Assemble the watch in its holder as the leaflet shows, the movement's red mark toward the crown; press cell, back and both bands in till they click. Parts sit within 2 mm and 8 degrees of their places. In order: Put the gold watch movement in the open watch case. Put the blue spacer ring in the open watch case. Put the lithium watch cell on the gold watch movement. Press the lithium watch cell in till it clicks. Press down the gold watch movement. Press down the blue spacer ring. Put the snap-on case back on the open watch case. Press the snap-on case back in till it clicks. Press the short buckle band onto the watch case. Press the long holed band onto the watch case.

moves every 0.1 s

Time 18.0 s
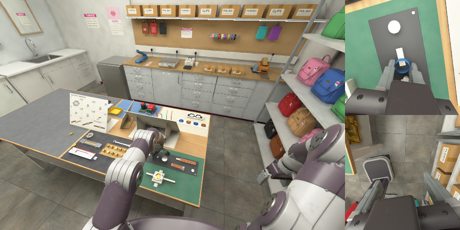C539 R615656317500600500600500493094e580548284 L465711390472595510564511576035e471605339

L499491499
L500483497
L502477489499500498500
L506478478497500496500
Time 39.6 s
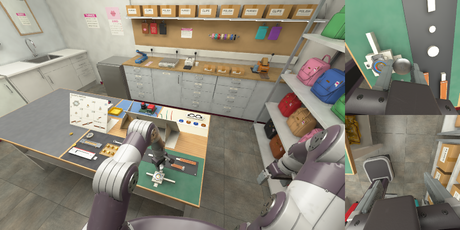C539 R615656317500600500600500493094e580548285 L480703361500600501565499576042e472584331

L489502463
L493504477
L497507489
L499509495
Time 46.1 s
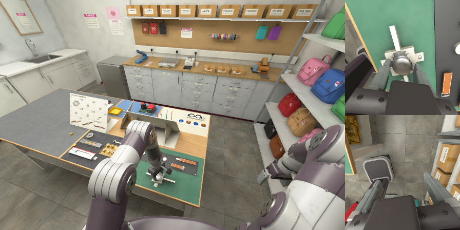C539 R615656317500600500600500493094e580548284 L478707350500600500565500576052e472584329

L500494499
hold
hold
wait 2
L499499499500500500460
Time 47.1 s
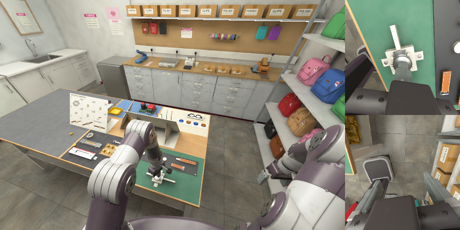C539 R615656317500600500600500493094e580548285 L478706350500600500565500576000e472583329

L500502499
L500504499
L499505499
L499506499
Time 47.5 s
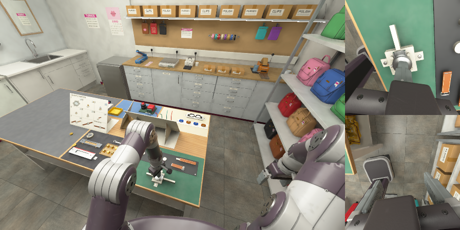C539 R615656317500600500600500493094e580548285 L478706351500600500565500576000e472583330

L499508499
L499510499
L499510499
L499509499
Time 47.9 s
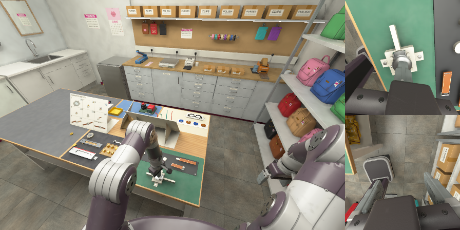C539 R615656318500600500600500493094e580548286 L478707352500600500565500576000e472584331

L499503499
L499496499
L499490499
L499486498500500500538
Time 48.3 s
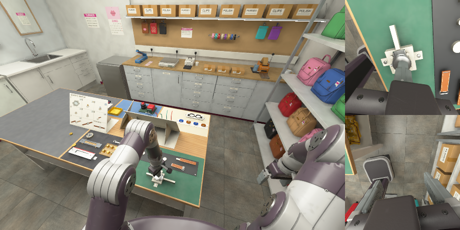C539 R615656317500600500600500493094e580548284 L478704350500600500565500576000e472582328

L499487498
L499490499
L499494499
hold
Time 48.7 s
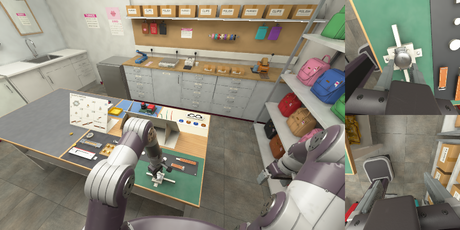C539 R615656317500600500600500493094e580548285 L478701350500600500565500576038e471579327

hold
hold
L505499504500508500497
L511499508500518500497
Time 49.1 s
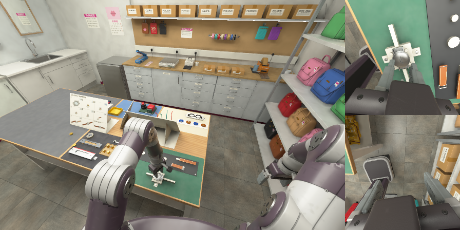C539 R615656317500600500600500493094e580548285 L479701351500600500568501573035e472579327

L514500510500532499500
L515500510500544499500
L515499511501550500500
L515499511501553500500
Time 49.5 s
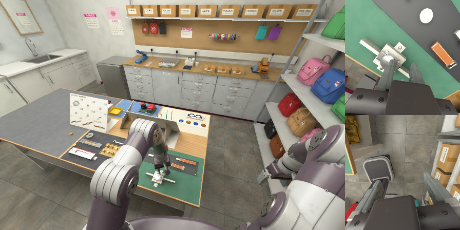C539 R615656317500600500600500493094e580548284 L486701356499600500599501514035e476581328

L515499511500554499500
L516500511500554499500
L515500512500554500500
L515500511500554500500
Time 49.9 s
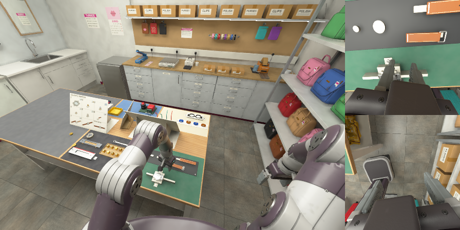C539 R615656317500600500600500493094e580548284 L493701361499600500579500439035e480584329

L516499511500554499500
L515499511500554499500
L515499511501555499500
L515499511501553499500
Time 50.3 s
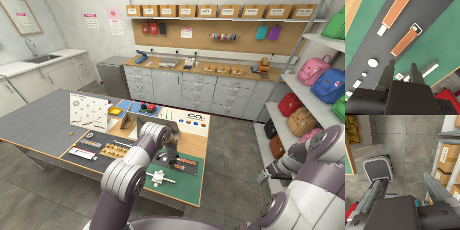C539 R615656317500600500600500493094e580548284 L500701366500600500511500401035e483587329

L515499511501545500500
L514500511501535500500
L510504507500520499500
L505508503500508499500
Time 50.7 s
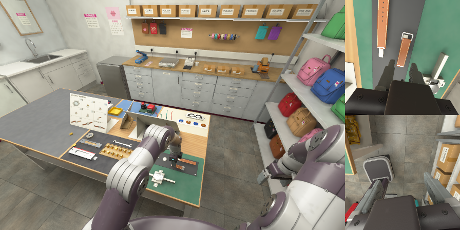C539 R615656317500600500600500493094e579548284 L505702370500600499469499405035e486591330

hold
L500501499501501500500
L499499499
hold
hold
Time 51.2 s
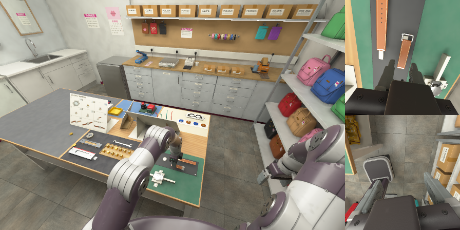C539 R615656317500600500600500493094e580548284 L505703371500600500467500406035e486592331

hold
L499506499500500500497
L498513499
L498515499
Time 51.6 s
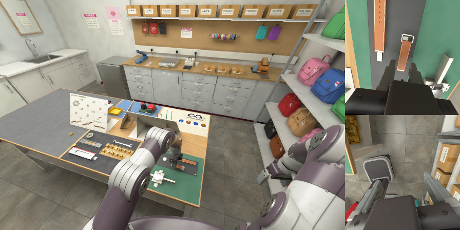C539 R615656317500600500600500493094e580548284 L505706370499600500467500406032e487595331

L498513500
L499511499
L499508499
L499504499500501500500
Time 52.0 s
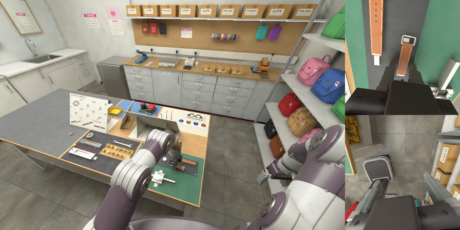C539 R615656317500600500600500493094e580548284 L505711371500600500467500406032e487599332

L499501499
L499500499
hold
L499499499500500499468
